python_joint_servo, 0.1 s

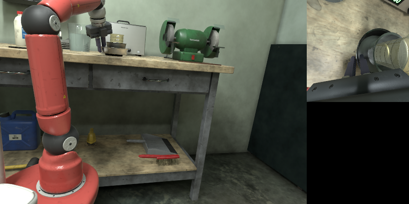R joints 24 -12 23 84 8 81 125, 441 49 929, 43 6 -90, 75 -58 33, 13. Torso joints 179. Camera -518 -433 948, 95 20 -25, 22 -97 9
arm.servo_j([0.421, -0.213, 0.403, 1.466, 0.146, 1.421, 2.178])
arm.gripper.move(0.013)
torso.move(0.179)

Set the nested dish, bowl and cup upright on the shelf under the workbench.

arm.gripper.move(0.000)
